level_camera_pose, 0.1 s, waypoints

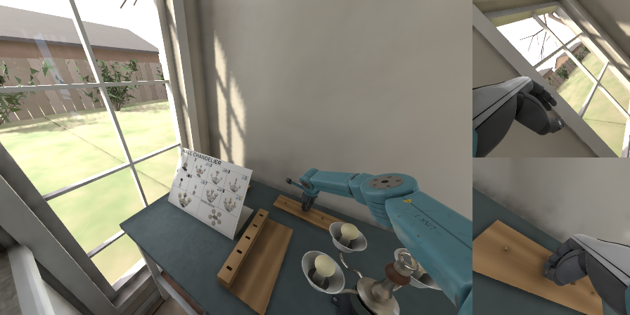R 331 582 554, -15 98 -14, 73 21 65, 0, tips 15 41 123, 21 51 124, 4 55 125. L -592 -163 198, -17 82 54, 26 57 -78, 30, tips 16 -24 124, 21 -69 125, 4 -69 125. Base. Head -18 28. Camera 615, 0 48 88, 100 0 0
R583645389485598486573521565000t500500500i500500500m500500500 L352459300483582554526557422030t500500500i500500500m500500500 B500500500 E500500

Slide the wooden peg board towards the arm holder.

R581645390485598486573521565000t500504498i500497499m500498499 L352459299482582554526557422030i501501500 E496500
